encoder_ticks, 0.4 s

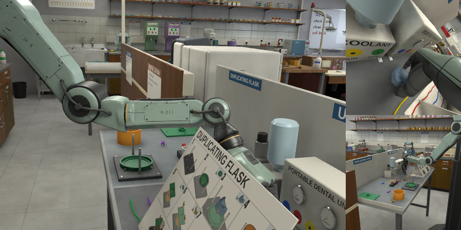R joints 79 33 62 -26 -67 33, 137 -696 26, -13 5 -99, -36 -93 0, 47, tips 20 11 149, 20 101 150, 8 52 90, -14 48 80. Torso joints 730. Base. Camera -638 -717 465, 93 28 -25, 29 -96 3
2949,2424,2752,1748,1281,2429,47,20,11,149,20,101,150,8,52,90,-14,48,80,730,0,0,2048

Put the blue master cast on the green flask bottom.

2949,2422,2745,1746,1289,2434,35,20,18,149,20,96,150,8,52,88,-14,48,78,730,0,0,2048
